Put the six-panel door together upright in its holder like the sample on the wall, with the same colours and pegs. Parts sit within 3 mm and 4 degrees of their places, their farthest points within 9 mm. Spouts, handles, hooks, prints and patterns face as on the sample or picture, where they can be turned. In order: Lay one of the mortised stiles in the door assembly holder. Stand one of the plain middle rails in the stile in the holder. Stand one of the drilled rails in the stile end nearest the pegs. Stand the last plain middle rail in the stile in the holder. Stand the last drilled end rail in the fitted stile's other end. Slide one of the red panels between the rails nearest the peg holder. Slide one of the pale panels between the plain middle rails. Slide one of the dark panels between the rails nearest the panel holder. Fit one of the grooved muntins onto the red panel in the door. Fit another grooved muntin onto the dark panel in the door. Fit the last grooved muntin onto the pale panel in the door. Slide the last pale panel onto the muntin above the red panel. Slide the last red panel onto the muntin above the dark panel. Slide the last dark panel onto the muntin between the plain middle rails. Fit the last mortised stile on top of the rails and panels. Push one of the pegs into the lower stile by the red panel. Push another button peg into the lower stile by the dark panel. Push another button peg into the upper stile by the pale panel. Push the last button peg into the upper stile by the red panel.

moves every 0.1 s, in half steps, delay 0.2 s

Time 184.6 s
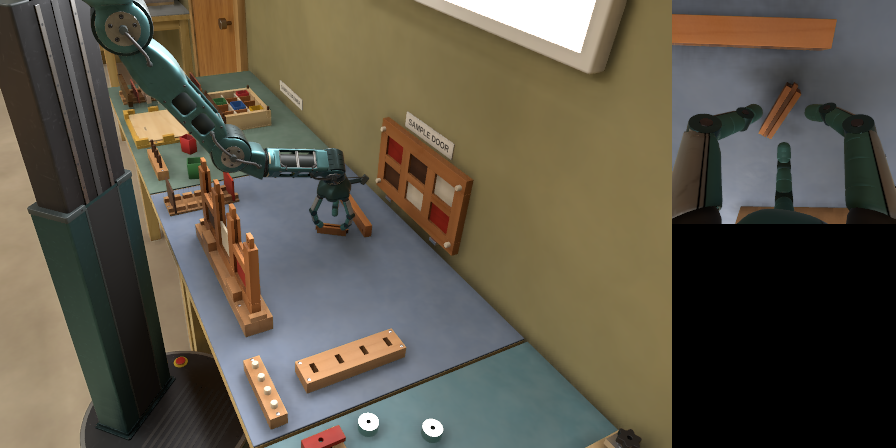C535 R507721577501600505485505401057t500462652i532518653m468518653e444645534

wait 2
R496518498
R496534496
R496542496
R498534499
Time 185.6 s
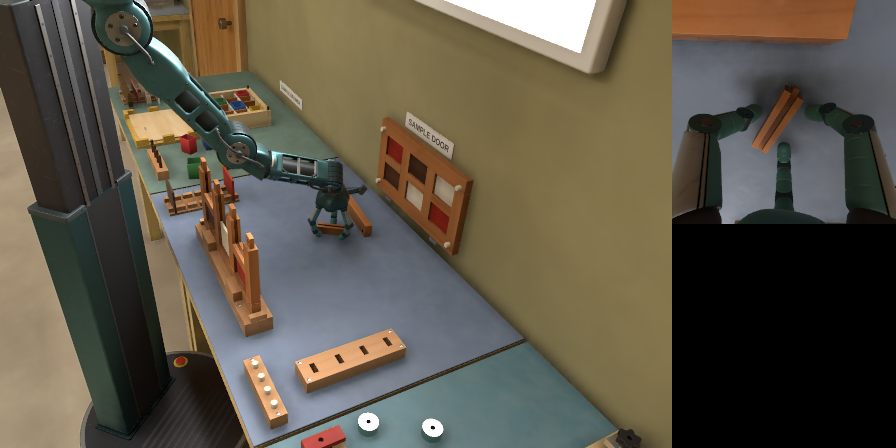C535 R506729576501600505485505401057t500462652i532518653m468518653e447643535

Rt500505500i495497500m505497500
hold
Rt500505500
Rt500505500i495497500m505497500
Rt500505500i495497500m505497500
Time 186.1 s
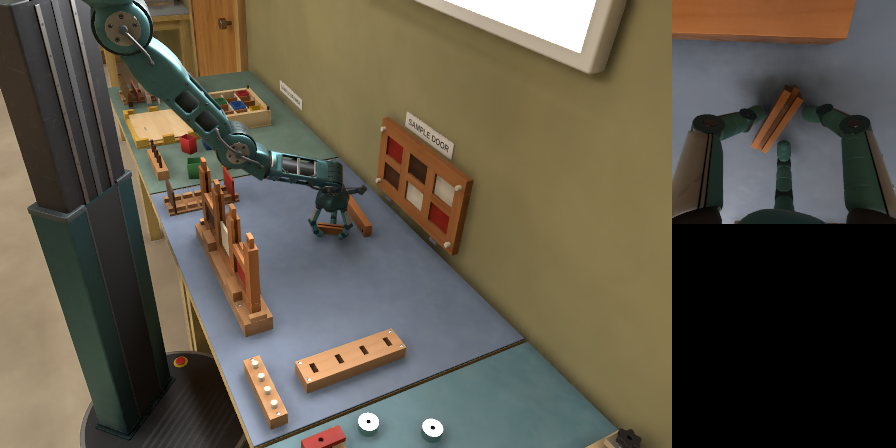C535 R506729576501600505485505401049t500467652i528516653m472516653e447643535

R500500500t500505500m505497500
Rt500505500i495497500m505497500
Rt500505500i495497500m505497500
Rt500505500m505497500
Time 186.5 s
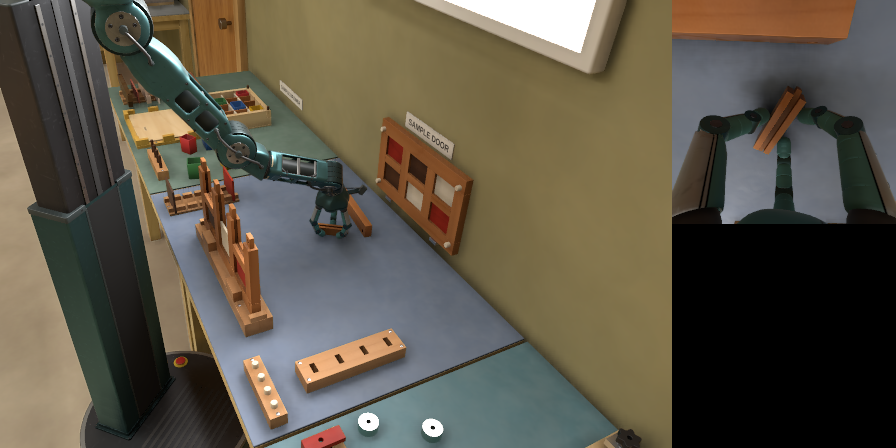C535 R506729576501600505485505401037t500472652i523513653m477513653e447643535

Rt500502500i495497500m505497500
Rt500500499i495497500m500500499
Rt500500499i494497499m500500499
Ri494497499
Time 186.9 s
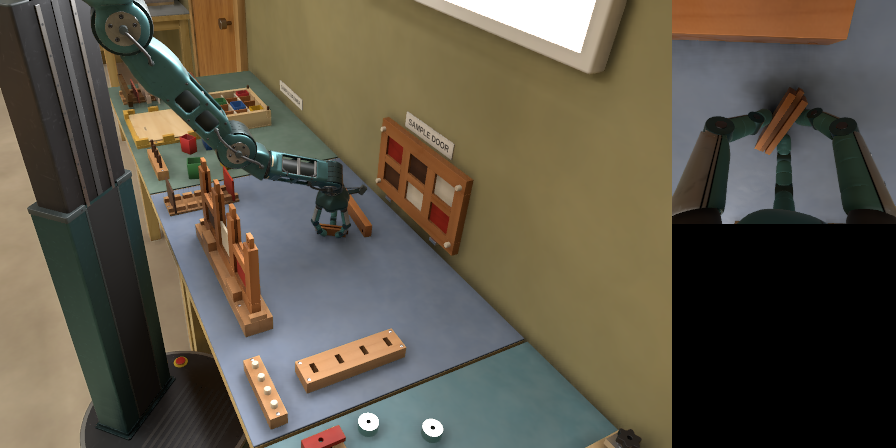C535 R506729576501600505485506401029t500475653i519511653m481511653e447643535

Rt500506498i493496496m507496497
Rt500518493i482489489m520488490
Rt500527487i472484480m530483480
R500496500t500530484i472483478m528484480
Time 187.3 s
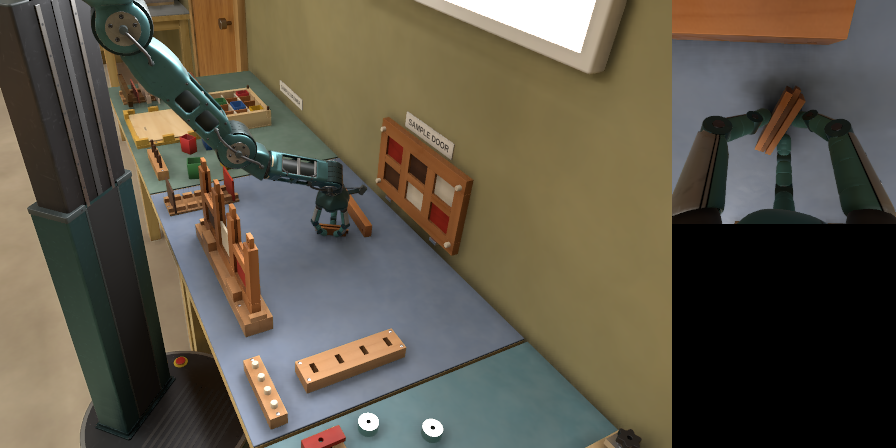C535 R506729576501600505485505401025t500474652i514508652m483510651e447643535

R500488500t500532482i477486482m521487484
R500476500t500532483i483488486m515490489
R500466500t500533483i485488487m513490490
R500470500i485487488m513489490
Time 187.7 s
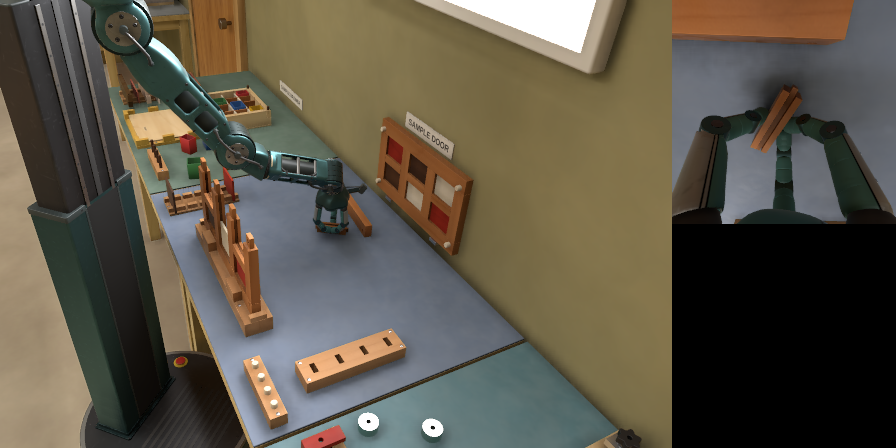C535 R506728576501600505485505401012t500471653i506504648m494504647e447644535

Ri486487488m512488490
R500496500i486486488m512488490
Ri487485488m511487490
Ri488484488m511486490
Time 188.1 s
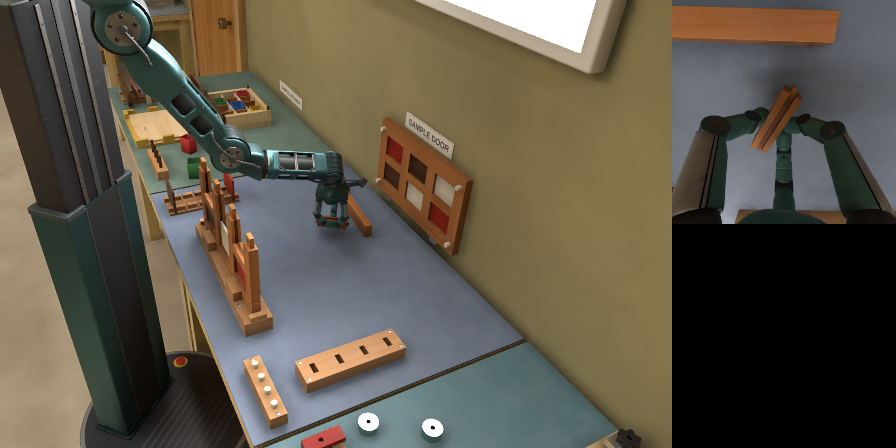C535 R506723576501600505485506401012t500471653i506504648m493504647e444645534

R502496496t500534482i488484488m510486490
R508490488499502502500i489484489m509486491
R517480475499506502500i489483489m509486491
R526468462500510500500i490483489m508485491
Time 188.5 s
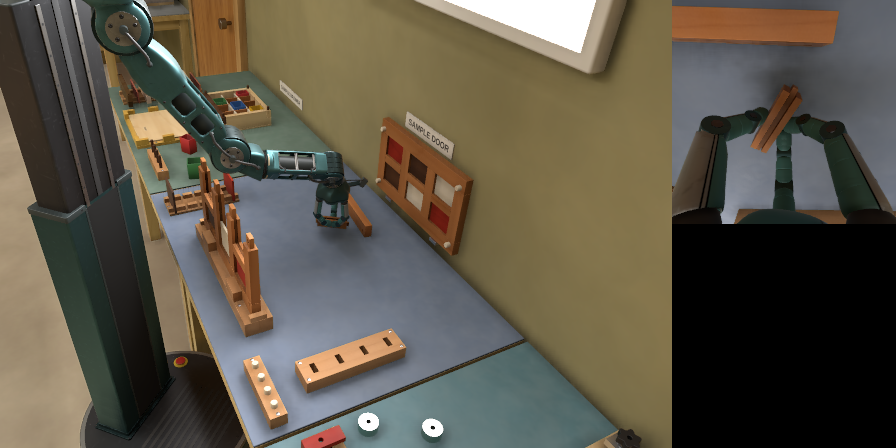C535 R506723576501600505485505401012t500471653i506504648m493504647e444645534

R531456446500514500500t500534481i491483489m508485492
R538448434500518500500i491483490m507485492
R539446430500520500500i492482490m506485493
R535450439500518500500t500535481i493482490m506485493
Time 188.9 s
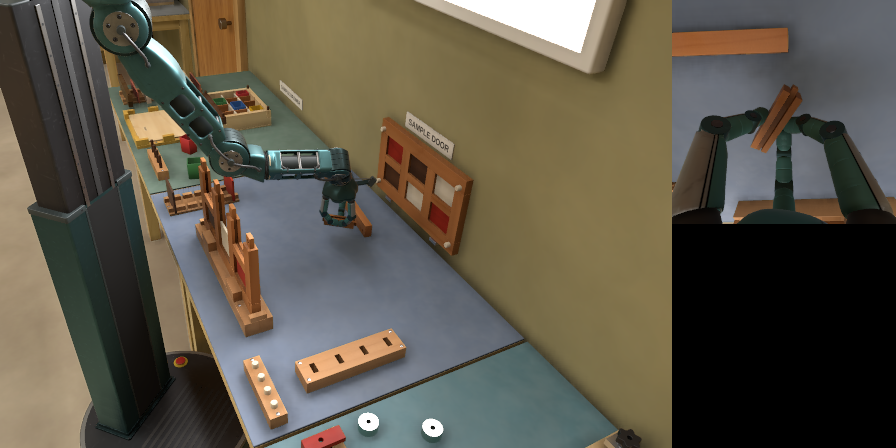C535 R511715567501600505478505403012t500471653i506504648m493504647e444646531

R528460454500512500500i493482491m505484493
R518474469500508500500i494482491m504484494
R511486483i495481491m503484494
R504494493498502499500i495482492m503484494
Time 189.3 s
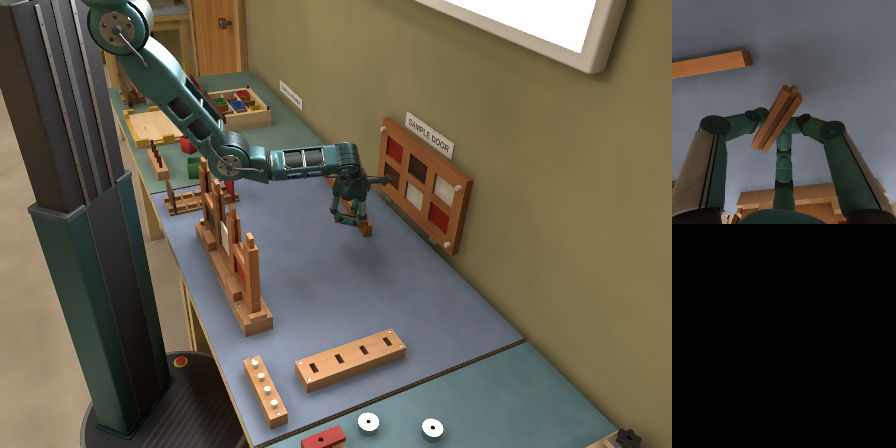C535 R518706555501600506467506406012t500471653i506504648m493504647e446645526

R501498498i495482492m502483494
Rt500535480i495482492m502483494
Ri495482492m502483494
Ri495482492m502483494 B497500500
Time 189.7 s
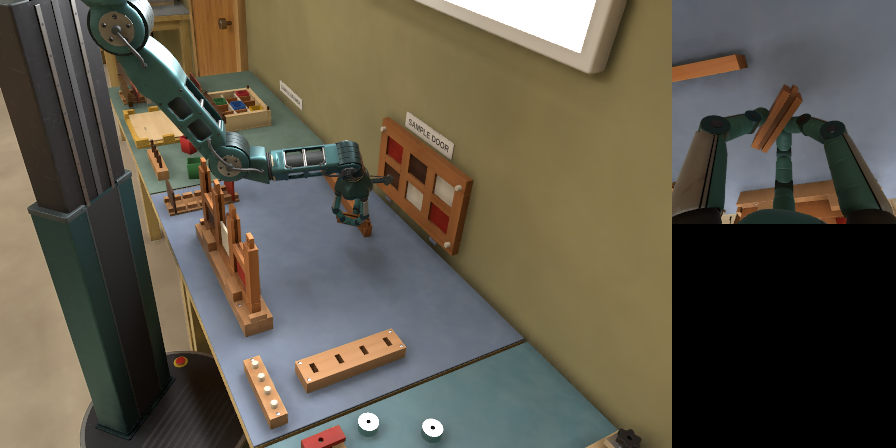C535 R519705554502600505466505406013t500471653i507504648m493504647e446645525

Ri495482492m502483494 B490500502
Rt500535480i495482492m502483494 B479500505
Ri495482492m502483494 B468500508
Ri495482492m502483494 B457500510
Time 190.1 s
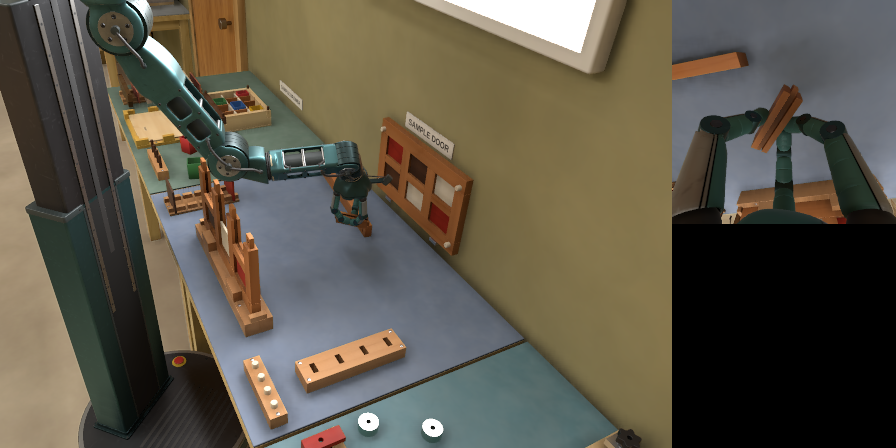C535 R517706555501600505466505406013t500472653i507504648m493504647e445645526

Ri495482492m502483494 B448499512
Ri495482492m502483494 B440499514
Ri495482492m502483494 B434499514
Ri495482492m502483494 B431499514
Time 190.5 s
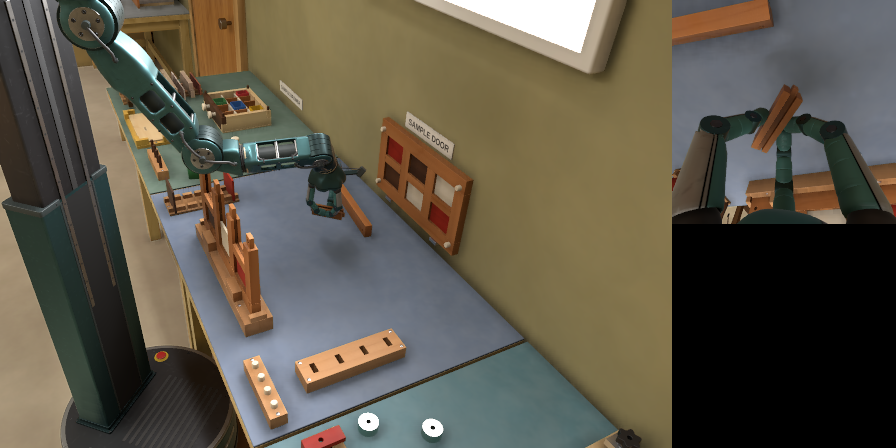C535 R498705565502600505469505405013t500472653i507504648m493504647e430645533

R498498499i495482492m502483494 B430499516
Ri495482492m502483494 B430499516
Ri495482492m502483494 B431499515
Ri495482492m502483494 B436499514
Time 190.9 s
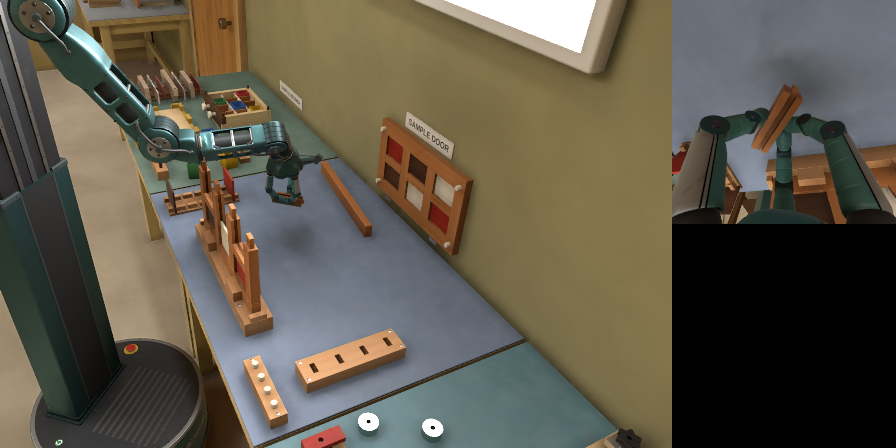C535 R469705579502600505473505404013t500472653i507504648m493504647e403645543

Ri495482492m502483494 B442499512
Ri495482492m502483494 B450499510
Ri495482492m502483494 B459500509
Ri495482492m502483494 B469500506
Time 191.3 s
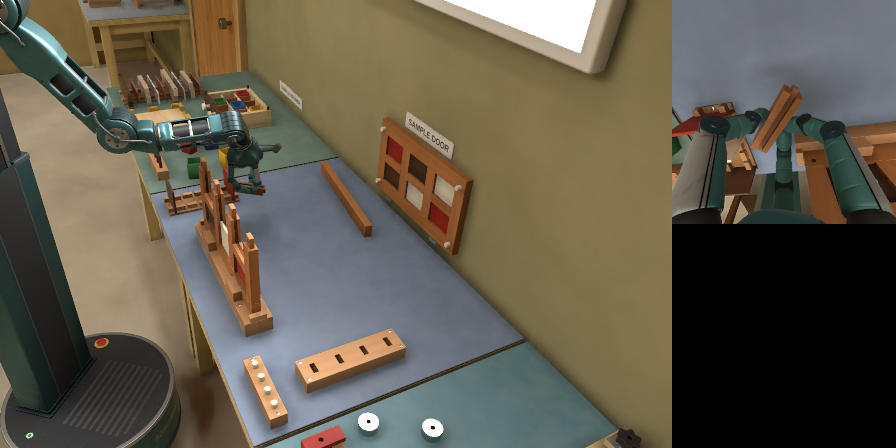C535 R442705590502600505477505403013t500472652i507504648m493504647e377645552

Ri495482492m502483494 B480500504
Ri495482492m502483494
Ri495482492m502483494
Ri495482492m502483494
